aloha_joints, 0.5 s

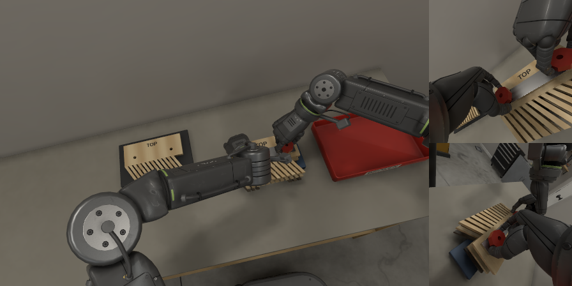R joints 96 28 -103 73 133 -69 -73, 542 -63 120, 0 -1 -100, -32 95 -1, 23, tips 13 15 105, 13 63 105, 5 38 53, -9 36 47, -19 35 43. L joints 117 21 -124 108 67 -63 103, 539 56 120, -1 0 -100, -99 -14 1, 22, tips 12 -16 104, 13 -64 105, 5 -37 53, -9 -36 47, -18 -35 43. Torso joints 674. Base. Camera 253 107 814, 44 3 -90, -17 -98 -11
[2.035, 0.365, -2.172, 1.883, 1.168, -1.098, 1.793, 0.27, 0.012, -0.016, 0.104, 0.013, -0.064, 0.105, 0.005, -0.037, 0.053, -0.009, -0.036, 0.047, -0.018, -0.035, 0.043, 1.672, 0.487, -1.790, 1.279, 2.315, -1.201, -1.281, 0.28, 0.013, 0.015, 0.105, 0.013, 0.063, 0.105, 0.005, 0.038, 0.053, -0.009, 0.036, 0.047, -0.019, 0.035, 0.043, 0.674, 0.000, 0.000, 0.000]

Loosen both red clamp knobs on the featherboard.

[1.935, 0.611, -2.100, 1.787, 1.652, -0.573, 0.242, 0.32, 0.012, -0.013, 0.104, 0.013, -0.067, 0.105, 0.005, -0.036, 0.059, -0.009, -0.035, 0.050, -0.018, -0.034, 0.046, 2.159, 0.456, -2.418, 1.800, 1.789, -0.344, 0.358, 0.34, 0.013, 0.012, 0.105, 0.013, 0.066, 0.105, 0.005, 0.037, 0.058, -0.009, 0.035, 0.052, -0.018, 0.034, 0.045, 0.672, 0.000, 0.000, 0.000]
